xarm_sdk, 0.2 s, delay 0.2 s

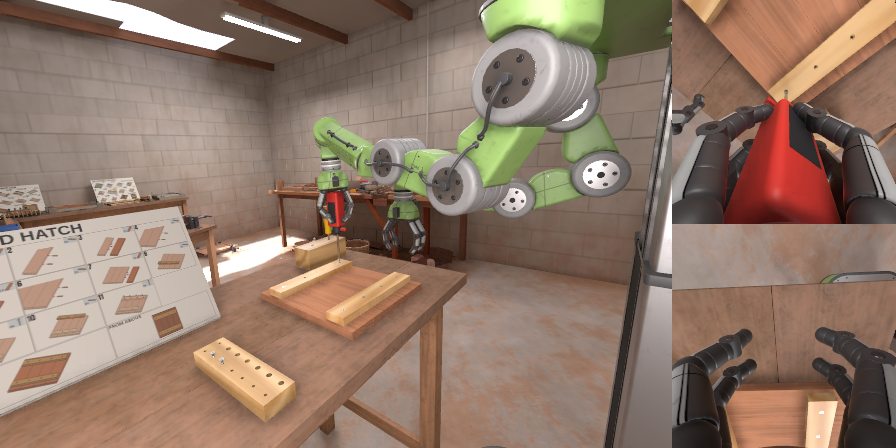R 460 -131 73, 0 0 -100, -100 2 0, 63, tips 19 -39 146, 18 40 146, -18 39 146, -18 -39 146. L 609 19 180, -2 -5 -100, 68 73 -5, 17, tips 22 15 144, 18 -18 145, -18 -16 145, -18 18 145. Base. Camera -10 708 364, 65 -73 -21, -75 -66 -6
right.set_servo_cartesian([460.1, -130.6, 73.4, 179.9, 0.2, -90.9])
right.set_gripper_position(426)
right.move_thumb(18.7, -39.4, 145.9)
right.move_index(18.4, 39.8, 146.0)
right.move_middle(-18.4, 39.4, 146.2)
right.move_ring(-18.4, -39.4, 146.4)
left.set_servo_cartesian([609.1, 18.7, 180.0, -177.3, 1.3, 137.1])
left.set_gripper_position(117)
left.move_thumb(21.8, 15.4, 144.1)
left.move_index(18.4, -18.0, 145.0)
left.move_middle(-18.4, -15.7, 144.8)
left.move_ring(-18.4, 17.6, 144.7)
base.move(0.0, 0.0, 0.0)

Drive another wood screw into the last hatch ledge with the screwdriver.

right.set_servo_cartesian([460.1, -130.6, 73.5, 179.9, 0.1, -90.9])
right.set_gripper_position(428)
right.move_thumb(18.7, -39.5, 145.9)
right.move_index(18.4, 40.1, 146.0)
right.move_middle(-18.4, 40.0, 146.1)
right.move_ring(-18.4, -40.3, 146.3)
left.set_servo_cartesian([606.9, 20.8, 167.3, -177.4, 1.0, 137.0])
left.set_gripper_position(16)
left.move_thumb(19.0, -13.3, 128.2)
left.move_index(17.4, 26.1, 116.9)
left.move_middle(-19.4, 26.9, 115.9)
left.move_ring(-19.4, -24.4, 117.7)
base.move(0.1, 0.0, 0.0)
